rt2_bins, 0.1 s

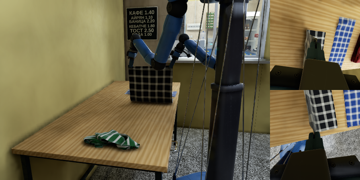R 413 45 1120, 34 25 -90, 79 -59 14, 3. L 596 305 1120, 36 6 -93, 77 -59 26, 2. Base. Camera -1037 917 1359, 90 -36 -25, -37 -93 -2

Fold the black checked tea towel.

0 120 134 118 128 132 129 255 119 134 118 130 128 128 255 128 128 128
